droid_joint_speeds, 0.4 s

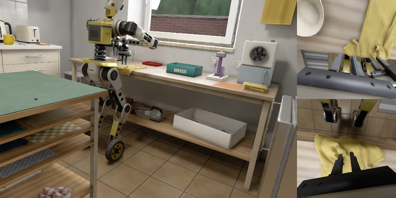R joints 69 9 -93 109 68 -91 -101, 290 38 832, 0 0 -100, -38 93 0, 21. L joints 97 55 -108 128 91 -76 69, 321 182 898, -8 -6 -99, -3 -100 6, 29. Torso joints 397. Base. Camera -1353 -1382 1121, 80 54 -28, 58 -81 8

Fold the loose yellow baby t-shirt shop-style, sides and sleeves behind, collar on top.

[0.13, 0.19, 0.28, 0.06, 0.20, -0.11, 0.26, 0.78, -0.02, -0.14, 0.05, -0.23, -0.03, 0.01, -0.05, 0.73, 0.000, 0.000, 0.000, 0.000]
